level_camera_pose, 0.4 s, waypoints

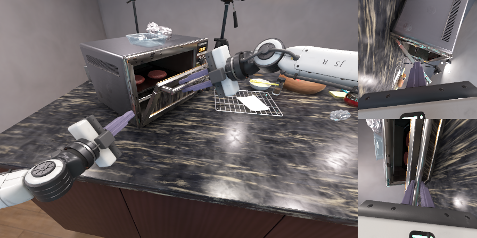R 21 217 490, -72 49 50, 37 87 -32, 19. L -163 288 412, 33 7 94, -43 -88 21, 0. Camera 473, 0 59 81, 100 0 0
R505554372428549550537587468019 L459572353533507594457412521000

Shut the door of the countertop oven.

R493543383427543554532590472009
